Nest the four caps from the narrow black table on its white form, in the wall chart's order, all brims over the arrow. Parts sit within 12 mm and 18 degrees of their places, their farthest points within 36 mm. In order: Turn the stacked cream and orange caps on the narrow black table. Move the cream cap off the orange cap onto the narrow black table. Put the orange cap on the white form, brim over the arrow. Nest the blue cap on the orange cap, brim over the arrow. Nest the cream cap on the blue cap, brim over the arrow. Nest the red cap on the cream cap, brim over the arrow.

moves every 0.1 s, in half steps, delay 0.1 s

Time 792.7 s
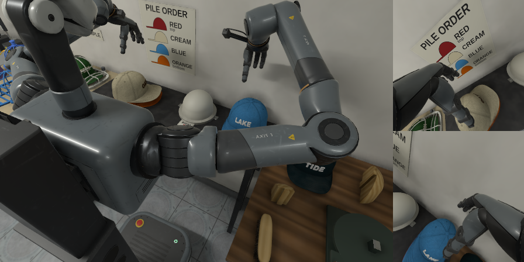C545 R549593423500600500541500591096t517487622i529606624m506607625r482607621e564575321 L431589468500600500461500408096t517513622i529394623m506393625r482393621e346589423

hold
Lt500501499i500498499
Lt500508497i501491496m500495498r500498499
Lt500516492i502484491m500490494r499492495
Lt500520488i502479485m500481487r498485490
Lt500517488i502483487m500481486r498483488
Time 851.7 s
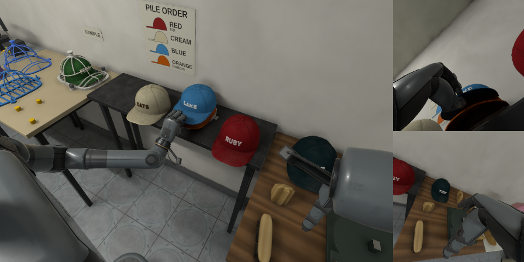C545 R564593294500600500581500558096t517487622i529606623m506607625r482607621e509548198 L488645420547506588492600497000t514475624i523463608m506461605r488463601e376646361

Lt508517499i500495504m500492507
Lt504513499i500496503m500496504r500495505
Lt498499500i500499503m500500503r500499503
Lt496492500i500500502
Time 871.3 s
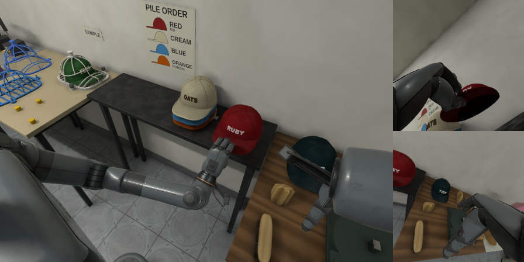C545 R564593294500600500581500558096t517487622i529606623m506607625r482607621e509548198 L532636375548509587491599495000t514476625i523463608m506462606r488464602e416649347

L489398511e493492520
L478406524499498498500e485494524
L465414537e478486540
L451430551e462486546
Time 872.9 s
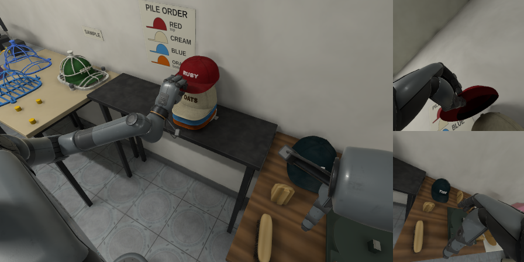C545 R563593294500600500581500558096t517487622i529606623m506607625r482607621e509548198 L489605419546512588490599492000t514476625i523463608m506462606r488464602e375641367

L497500502
hold
hold
L500510500502500499500
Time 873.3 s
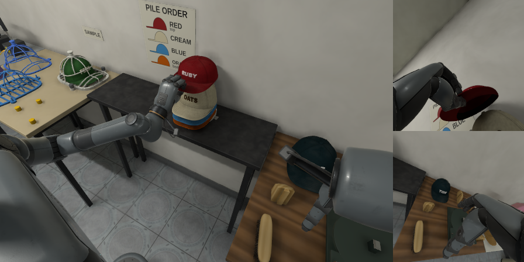C545 R564593294500600500581500558096t517487622i529606623m506607625r482607621e509548198 L488605420545512588490599492000t514476625i523463608m506462606r488464602e374640366

L500526500503500498500
L501548502506502495500
L502568503508504494500
L503574500
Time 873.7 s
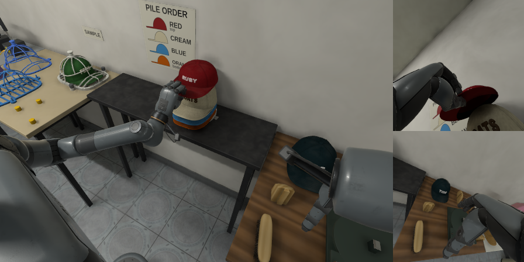C545 R564593294500600500581500558096t517487622i529606623m506607625r482607621e509548198 L488613420547508588492600495000t514476625i523463608m506462606r488464602e373642364

L502572499
L500558500
L500540500e503502498
L501528502498500501500
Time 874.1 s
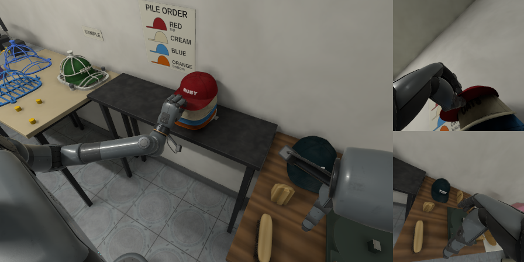C545 R564593294500600500581500558096t517487622i529606623m506607625r482607621e509548198 L488627420547507588493600496000t514476625i523463608m506462605r488464602e374646361

L500514503497500502500
L501508502497500502500
hold
hold
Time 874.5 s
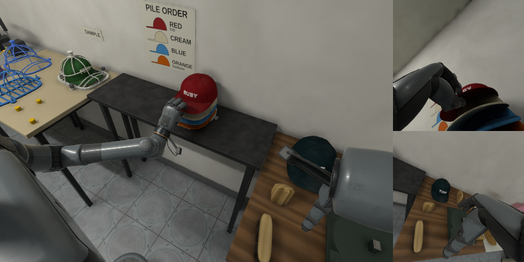C545 R564593294500600500581500558096t517487622i529606623m506607625r482607621e509548198 L489630420547509588492600494000t514476625i523463608m506462605r488464602e374646361

hold
Lt504513499i500497504m500494507r499492507
Lt507512499i500496504m500492507
Lt510512499i500495505m500492507r499492507
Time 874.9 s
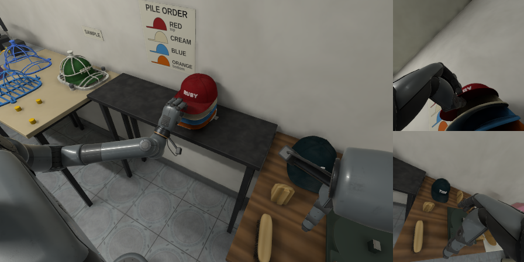C545 R564593294500600500581500558096t517487622i529606623m506607625r482607621e509548198 L489630420547509588492599494001t515479624i523463609m506460608r488461605e374646361

Lt504510499i500496504m500495505r500496504
Lt497501499m500499503
Lt495495499i500499502r500499503
Lt496492500i500499502m500500502
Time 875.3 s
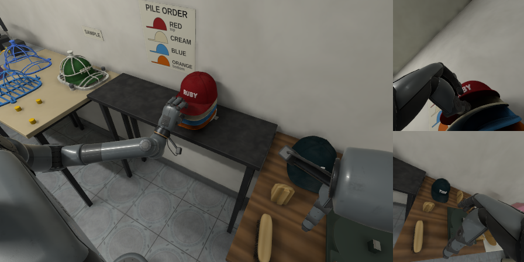C545 R564593294500600500581500558096t517487622i529606623m506607625r482607621e509548198 L489630420547509588492599494017t519489623i523458614m506454615r487455611e374646361

Lt498493500i500499502m500499502r500499503
Li500498502m500499502r500499502
Lt500497500i500498502
Li500498502
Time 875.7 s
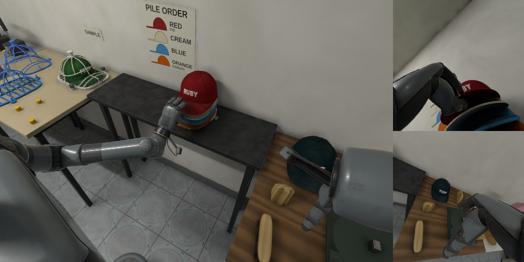C545 R564593294500600500581500558096t517487622i529606623m506607625r482607621e509548198 L489630420547509588492599494010t517481623i523455617m506453617r487454614e374646361

Lt500499501i500498502
L499500498t500497501
L493498490t501495501
L486498478t501496501
L479500463t500499501
L472498451498500501500t499504500
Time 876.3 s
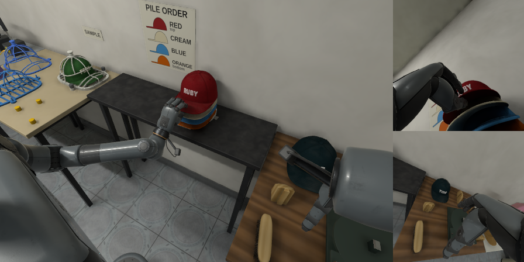C545 R564593294500600500581500558096t517487622i529606623m506607625r482607621e509548198 L487630418547509588492599494009t517479625i524454619m506453617r487454614e372646360

L468494439494498502500t498509500
L467490434489496506500t499507499e463506475
L481484459484494509500t500500499
L499482486480494510500t501496499
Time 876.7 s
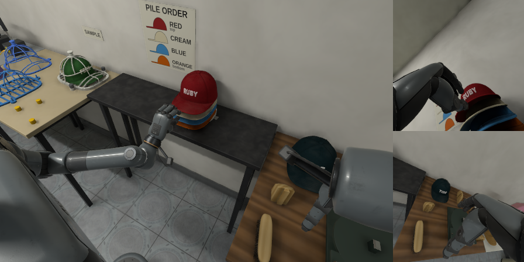C545 R564593294500600500581500558096t517487622i529606623m506607625r482607621e509548198 L481629405546514588490599490015t516485625i524454619m506453617r487454614e365647354

L506486498483496508500t501495499
L506490501489498506500t501496499
L501494502495498504500
L500498500t500499500
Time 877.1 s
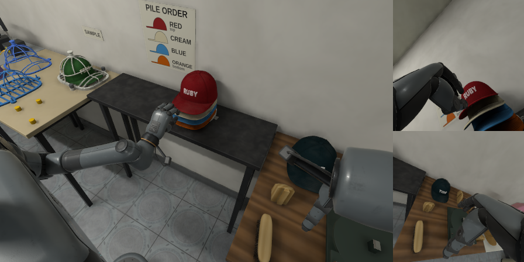C545 R564593294500600500581500558096t517487622i529606623m506607625r482607621e509548198 L481627403541527587484596478011t517481624i524454619m506453617r487454614e366648354

hold
hold
L496504491t500493500i502482506m500482507r498481507
L489508479t500498500i502475506m500476507r498475507
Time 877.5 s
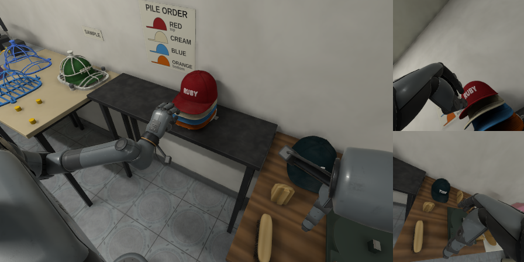C545 R564593294500600500581500558096t517487622i529606623m506607625r482607621e509548198 L481626403541528587484596477010t517480624i524454619m506453617r487454614e366648354

L483512468t500505500i502476505m500474506r498472505
L480514460t500513500i502477501m500479502r498478501
L483512465t500518500i502480500m500482501r499485501
L489510476t500519500i502479500m500480500r498481500
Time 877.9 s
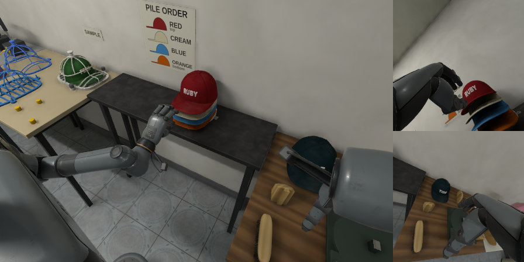C545 R564593294500600500581500558096t517487622i529606623m506607625r482607621e509548198 L478629397541528587483596477039t517482624i526427625m506425625r485425621e362649350

L495506486t500518500i502483500m500480500r498480500
Lt500517499i502483499m500480499r498480499
Lt500518496i502483496m500481497r498484498
Lt500518493i502482493m500482494r498484495
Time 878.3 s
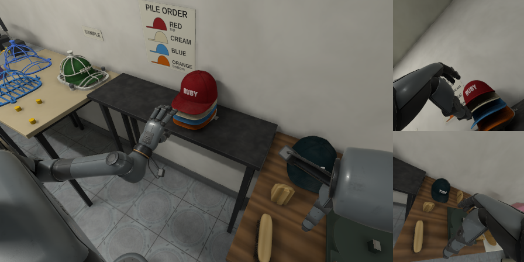C545 R564593294500600500581500558096t517487622i529606623m506607625r482607621e509548198 L476630393541528587483596477086t517504624i528402625m506401625r483401621e361650348

Lt500520492i502483491m500486493r498483492
Lt500519488i502485490m500482488r498484490
Lt500516489i502486489m500488491r498484488
Li501489491m500488491
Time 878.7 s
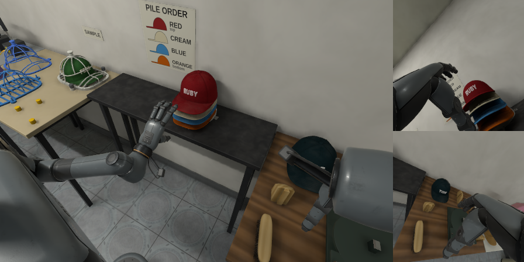C545 R564593294500600500581500558096t517487622i529606623m506607625r482607621e509548198 L476630393541528587483596477096t517526616i530382616m506381617r481381614e361650348

Lt500505495i501492494m500494495r499492494
Lm500496496
hold
hold
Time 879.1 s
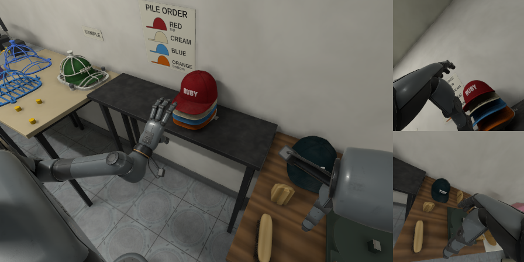C545 R564593294500600500581500558096t517487622i529606623m506607625r482607621e509548198 L476630393541528587484596477096t516536607i532370607m506370608r480370605e361650348

hold
hold
hold
hold
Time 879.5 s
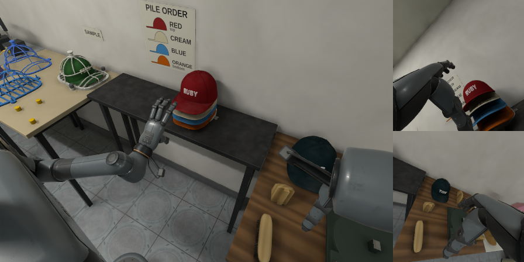C545 R564593294500600500581500558096t517487622i529606623m506607625r482607621e509548198 L476630393541528587484596477096t516536607i532370607m506369607r480369604e361650348

hold
hold
hold
hold
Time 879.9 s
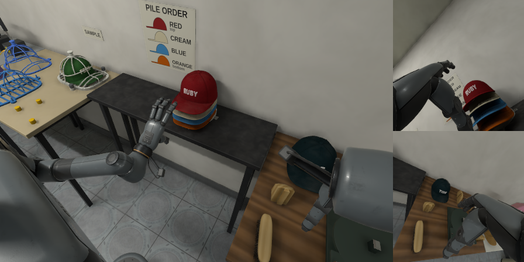C545 R564593294500600500581500558096t517487622i529606623m506607625r482607621e509548198 L476630393541528587484596477096t516536607i532370607m506369607r480369604e361650348

done
